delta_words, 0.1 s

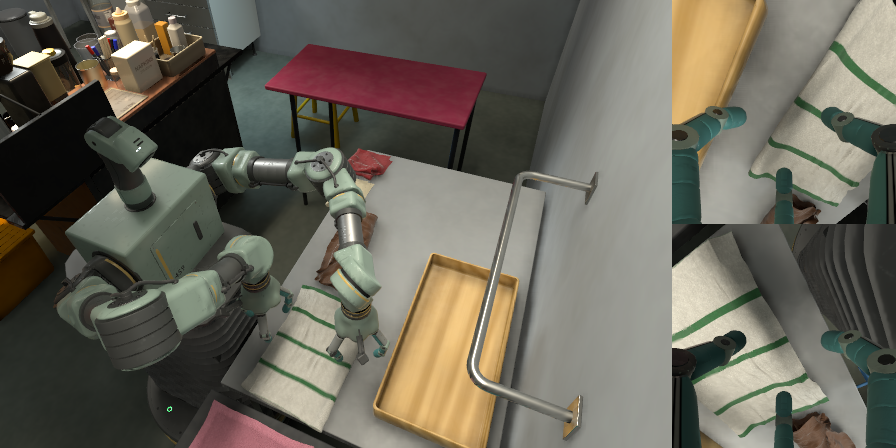R -199 894 536, 0 100 0, -10 0 99, 79, tips 0 -48 147, 41 24 147, -41 23 147. L 8 894 466, 0 100 0, -81 0 -59, 79, tips 0 47 147, 41 -24 146, -41 -23 146. Base. Camera 1769, -3 73 68, 100 4 0

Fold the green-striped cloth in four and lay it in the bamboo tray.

R right 1 down 2 open 1t500500500i500500500m500500500 L down 2 near 1 open 1t500500500i500500500m500500500 B500500500
